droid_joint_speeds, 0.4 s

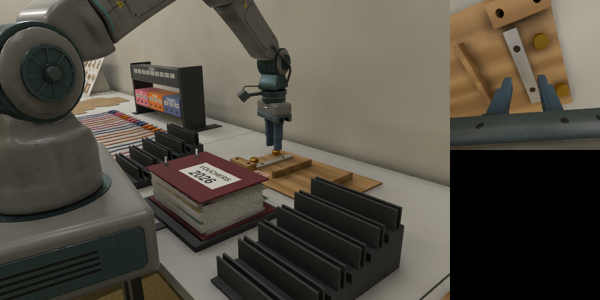R joints -30 59 -7 73 8 48 28, 628 274 64, 0 0 -100, 12 99 0, 35. Torso joints 560. Base. Camera 73 -509 364, 43 85 -31, 88 -47 -5

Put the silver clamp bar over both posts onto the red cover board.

[0.06, 0.05, 0.11, 0.00, -0.12, -0.06, -0.40, 0.68, 0.000, 0.000, 0.000, 0.000]
